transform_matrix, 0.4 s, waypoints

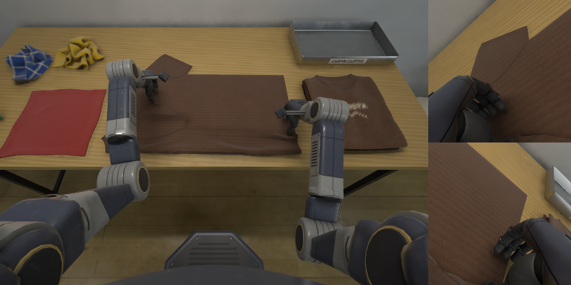R 530 -262 833, 0 0 -100, 100 0 0, 40, tips 15 19 124, 21 74 126, 4 74 125, -12 75 121, -28 77 109. L 663 234 836, -1 0 -100, -100 0 1, 41, tips 15 -19 124, 21 -75 125, 4 -75 125, -13 -74 122, -27 -77 109. Base. Head 0 60. Camera 100 0 1449, 49 0 -87, 0 -100 0
right matrix: 0.001 1.000 -0.004 0.530 1.000 0.000 0.002 -0.262 0.002 -0.004 -1.000 0.833; gripper: 0.040; thumb: 0.015 0.019 0.124; index: 0.021 0.074 0.126; middle: 0.004 0.074 0.125; ring: -0.012 0.075 0.121; little: -0.028 0.077 0.109
left matrix: -0.001 -1.000 -0.005 0.663 -1.000 0.001 0.000 0.234 0.000 0.005 -1.000 0.836; gripper: 0.041; thumb: 0.015 -0.019 0.124; index: 0.021 -0.075 0.125; middle: 0.004 -0.075 0.125; ring: -0.013 -0.074 0.122; little: -0.027 -0.077 0.109
base: 0.000 0.000 0.000
head: 0.000 1.050

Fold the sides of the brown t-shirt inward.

right matrix: 0.000 1.000 -0.001 0.599 1.000 0.000 0.001 -0.266 0.001 -0.001 -1.000 0.882; index: 0.021 0.075 0.126; middle: 0.004 0.075 0.125; little: -0.027 0.077 0.109
left matrix: 0.000 -1.000 -0.001 0.723 -1.000 0.000 0.001 0.227 -0.001 0.001 -1.000 0.883; middle: 0.004 -0.076 0.125; ring: -0.013 -0.075 0.122
head: -0.001 1.051
